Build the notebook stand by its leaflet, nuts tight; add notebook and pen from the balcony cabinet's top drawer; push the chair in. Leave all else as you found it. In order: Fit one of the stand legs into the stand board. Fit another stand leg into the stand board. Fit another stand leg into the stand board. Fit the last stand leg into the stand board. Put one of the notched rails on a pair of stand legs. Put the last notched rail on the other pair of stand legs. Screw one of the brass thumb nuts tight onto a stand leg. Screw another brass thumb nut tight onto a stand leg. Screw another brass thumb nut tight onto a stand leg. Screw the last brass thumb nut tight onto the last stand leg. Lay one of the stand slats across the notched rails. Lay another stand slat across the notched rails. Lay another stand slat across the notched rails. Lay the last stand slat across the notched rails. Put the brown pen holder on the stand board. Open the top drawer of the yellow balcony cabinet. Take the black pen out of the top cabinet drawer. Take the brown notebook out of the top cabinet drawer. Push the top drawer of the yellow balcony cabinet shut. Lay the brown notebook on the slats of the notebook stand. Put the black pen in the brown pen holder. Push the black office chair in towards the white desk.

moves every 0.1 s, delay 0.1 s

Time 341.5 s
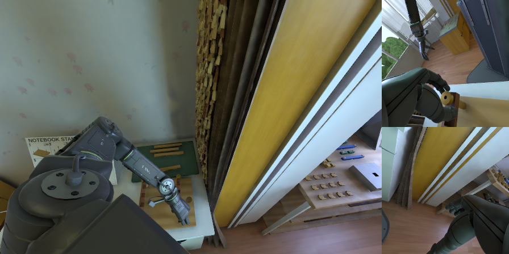C545 R578720231497600491531510595081t513490603i518589604m503590605r489590602l476588586e571618164 L488694302499600501423499564032t513483604i519438606m506438605r492467553l482467549e431590331 E535545

L500498500500467499500l500500501e512492509
L498499501500464500500e496501498
L498500500501459501500e482510488
L498500499501453501500e472517479
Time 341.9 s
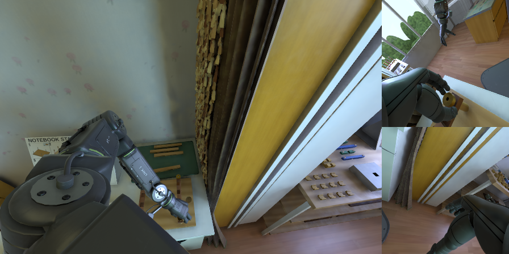C545 R578720230497600491531510595081t513490603i518589604m503590605r489590602l476588586e570617164 L488694302501600499405501530032t513483604i519438606m506438605r492467555l482467550e434587333 E535545

L497500500501447501500
L497500500500442500500
L498500500500438500500
L499500500500435500500e500532478
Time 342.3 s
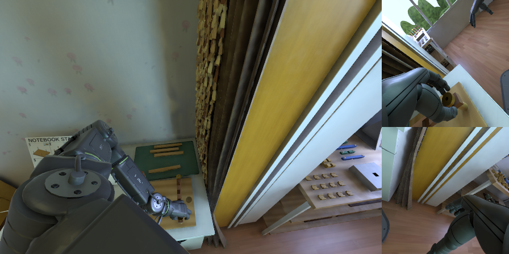C545 R578720231497600491531510595081t513490603i518589604m503590605r489590602l476588586e571618164 L488694302500600500403500477032t513483604i519438606m506438605r492467555l482467550e427593327 E535545

L499500500501434500500
L499499499501440500500
L499499499501451500500e511528483
L499499499501468500500
